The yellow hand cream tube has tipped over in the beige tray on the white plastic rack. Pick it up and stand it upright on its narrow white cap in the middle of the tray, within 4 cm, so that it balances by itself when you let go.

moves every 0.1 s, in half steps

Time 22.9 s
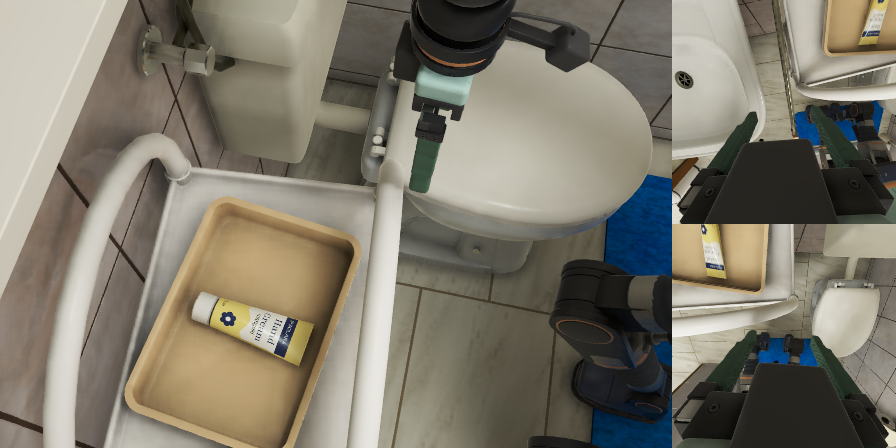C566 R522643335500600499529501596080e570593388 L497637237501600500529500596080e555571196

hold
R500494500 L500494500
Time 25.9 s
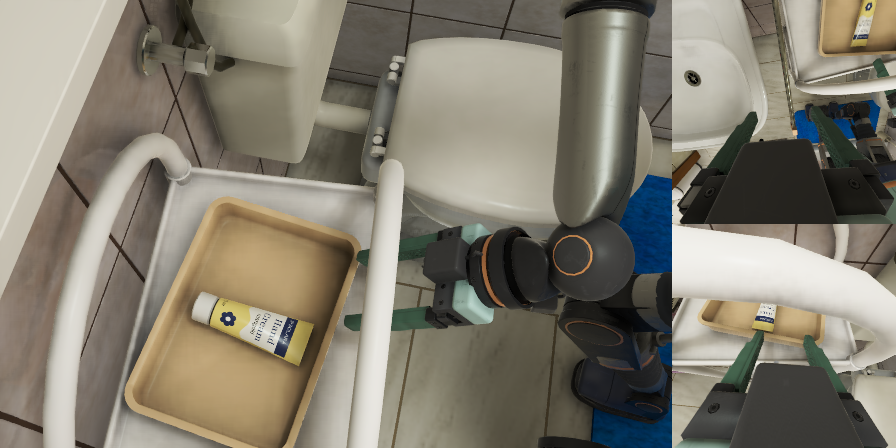C566 R504669309425565512521506598059e561605367 L497626237501600500529500596080e555561196

R488504497
hold
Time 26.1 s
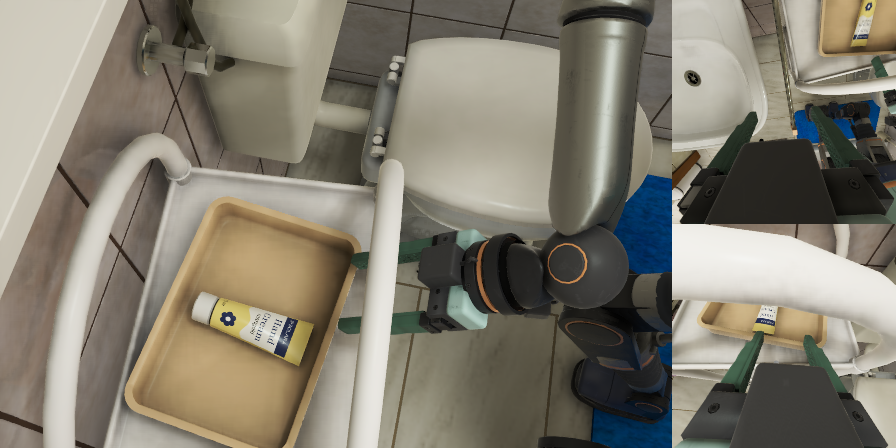C566 R502670309424564513521505598059e561606366 L497626237501600500529500596080e555561196

hold
R492502499500498502500
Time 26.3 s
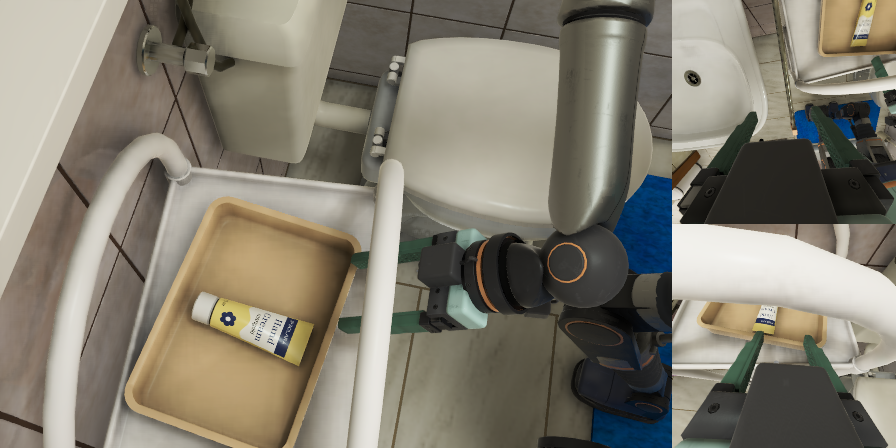C566 R502670309424564513521505598059e561606366 L497626237501600500529500596080e555561196

R482506496498498504500
R467512493495496510500
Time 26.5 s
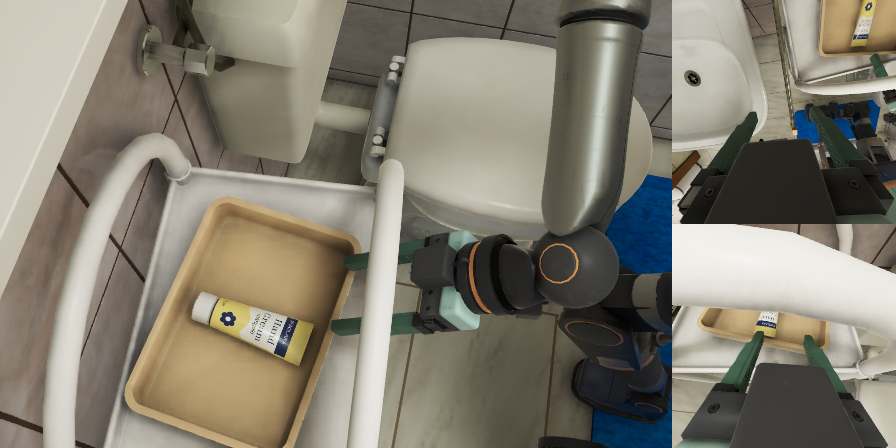C566 R500670309423563512520506598059e561606366 L497626237501600500529500596080e555561196

R453516490493496513500
R439524488493500511500
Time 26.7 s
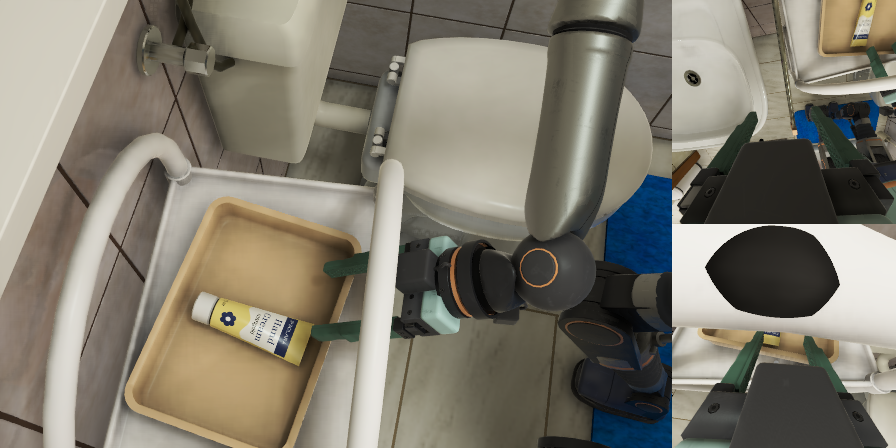C566 R493673307419558509518511598059e561609365 L497626237501600500529500596080e555561196

R431532490495508506500
R435534490504514500500
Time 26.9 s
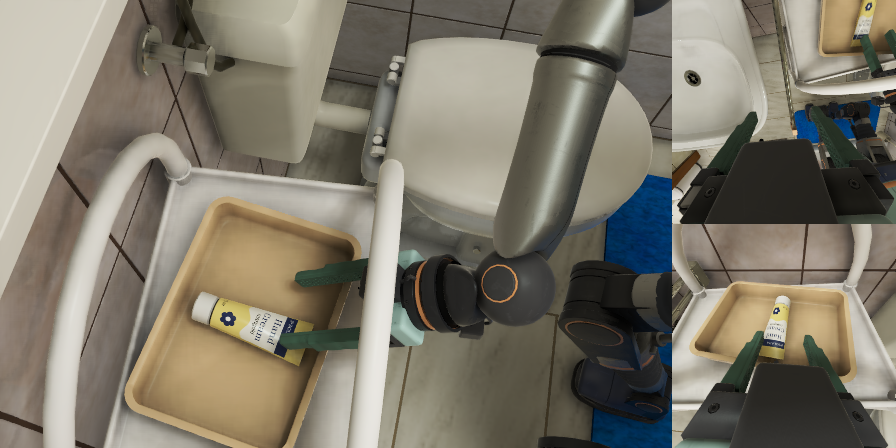C566 R485677306419557512522511597059e561612360 L497626237501600500529500596080e555561196

R447534491511516495500
R463528491513514493500
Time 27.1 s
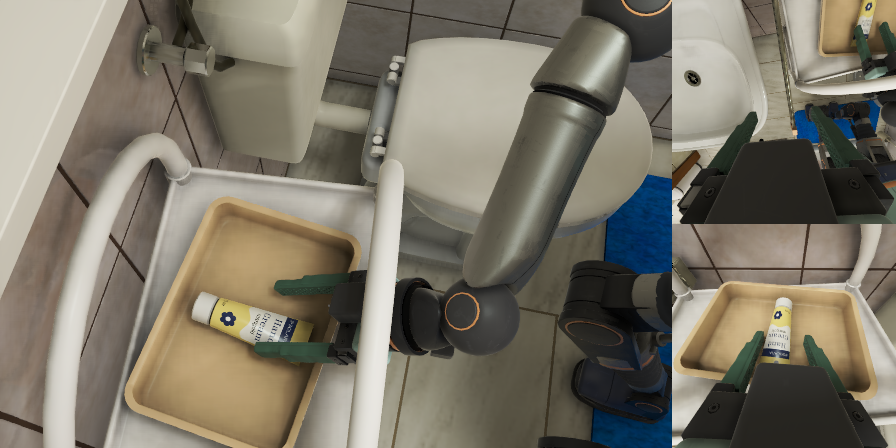C566 R480680305421558519528506596059e562615351 L497626237501600500529500596080e555561196

R475520492511512495500
R485514493508510497500e519526448
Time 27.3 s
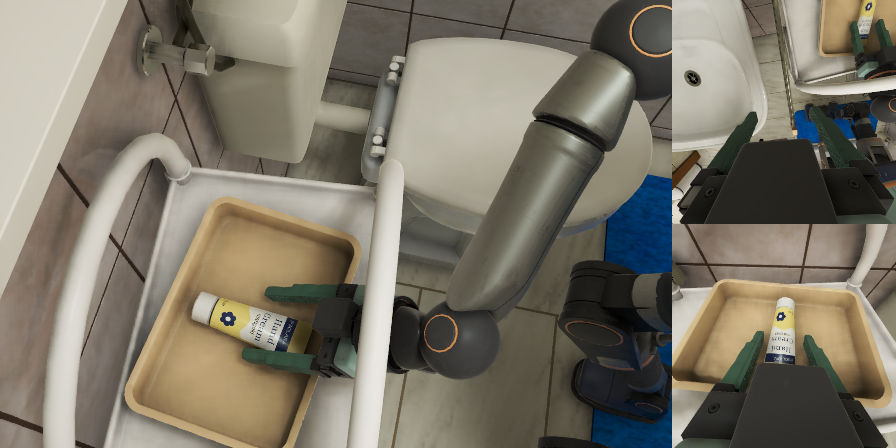C566 R478682305423559525532502595059e563618343 L497626237501600500529500596080e555561196

R490510497506506497500e517530465
R498506500
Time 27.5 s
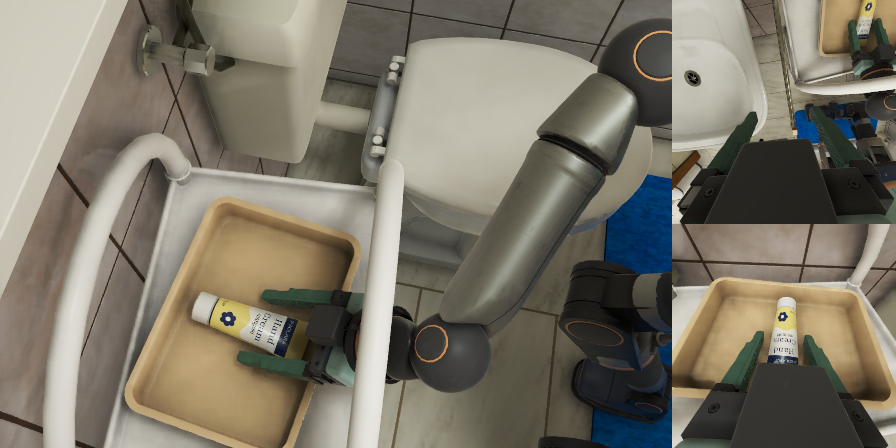C566 R477683304424559527534500594059e565621339 L497626237501600500529500596080e555560196

R500504500
R500500500500500500500
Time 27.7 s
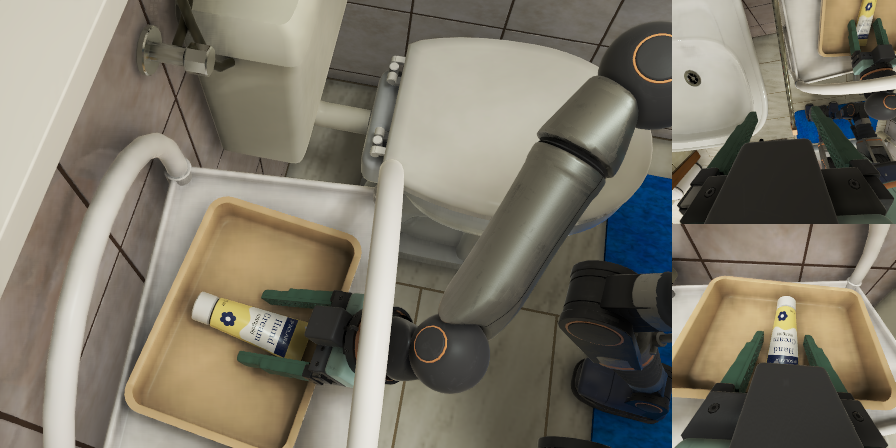C566 R477684304425560527534500594059e565622338 L497626237501600500529500596080e555560196

hold
R500498498500500500495
hold
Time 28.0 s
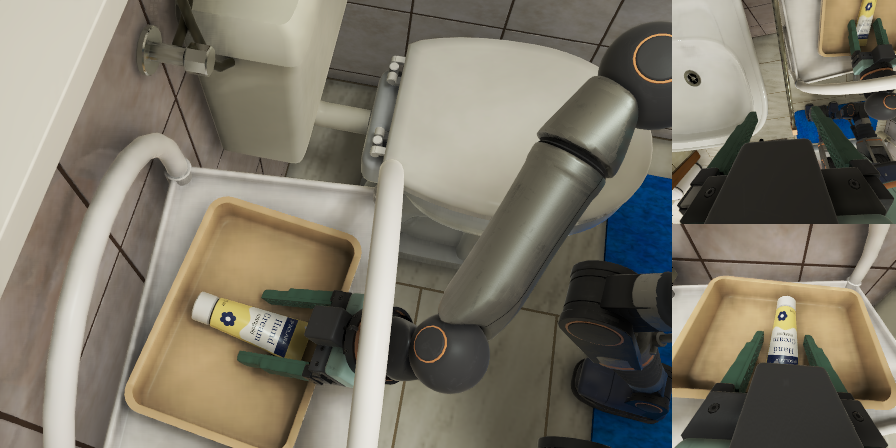C566 R477683304425560527534500594058e565622338 L497626237501600500529500596080e555560196

R500500500500500500495
R500500502500500500495
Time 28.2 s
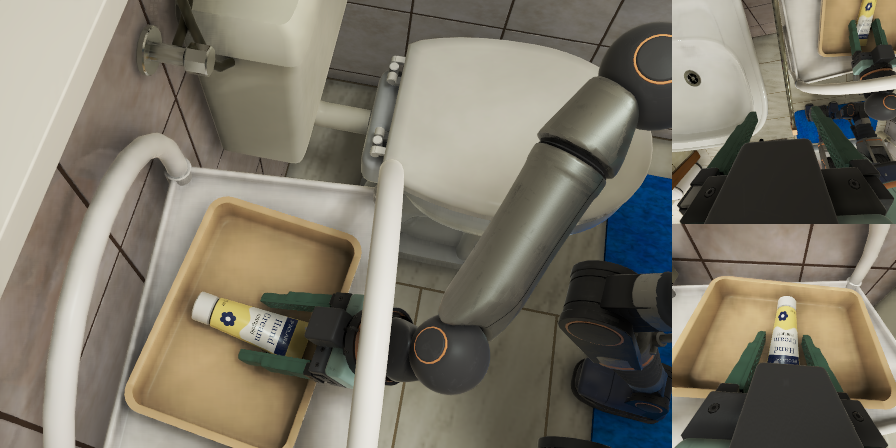C566 R477683304425560527534500594053e565622338 L497626237501600500529500596080e555560196

hold
R500500500500500500495
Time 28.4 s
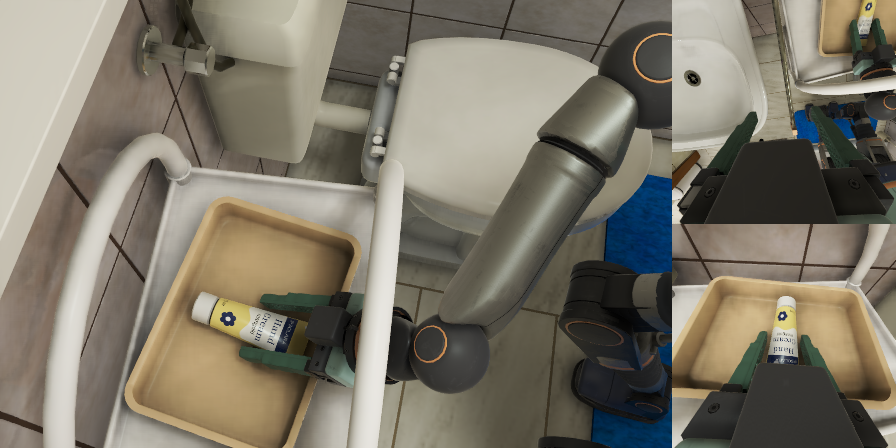C566 R477683304425560527534500594049e565622338 L497626237501600500529500596080e555560196

hold
R500500498500500500495
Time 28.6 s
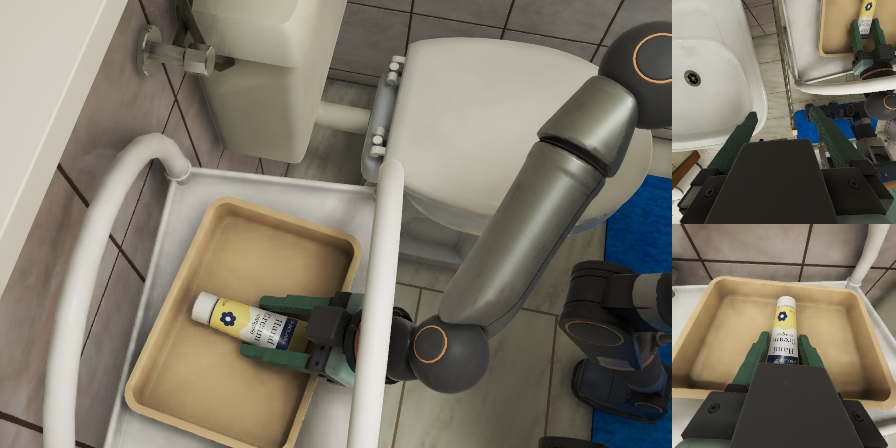C566 R477683304425560527534500594044e565622338 L497626237501600500529500596080e555560196

hold
R500500500500500500495
